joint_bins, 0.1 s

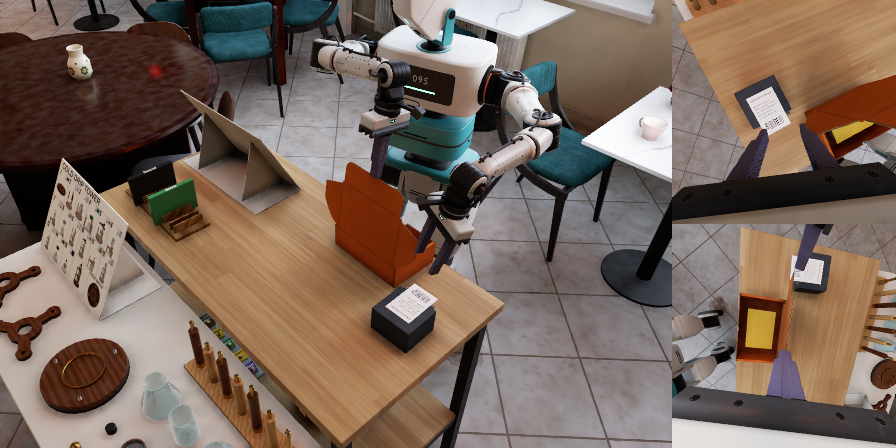R joints 111 -4 -87 60 99 -100 -7, 507 48 1110, 15 -5 -99, 94 -32 15, 0. L joints 101 32 -102 52 113 -85 -16, 617 252 993, 3 -23 -97, -56 -81 17, 58. Torso joints 363. Base. Camera 1595 566 1943, -66 -39 -64, -51 86 1

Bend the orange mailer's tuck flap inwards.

127 128 128 132 128 129 131 0 128 128 128 127 128 128 128 116 128 128 128 128
